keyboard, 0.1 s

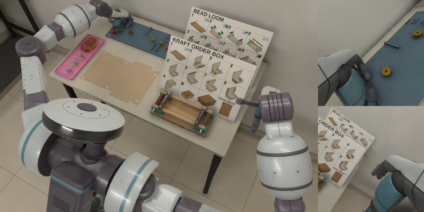R 331 941 547, -1 100 0, 47 0 88, 119, tips 21 -14 152, 30 130 154, 6 130 155. L -271 1261 1346, 1 100 0, -74 1 -67, 13, tips 25 -35 134, 26 -82 135, 9 -54 93. Base. Camera 2068, -4 85 53, 100 5 0

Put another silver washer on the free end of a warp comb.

L> x5 thumb -1 -2 0 index 0 2 1
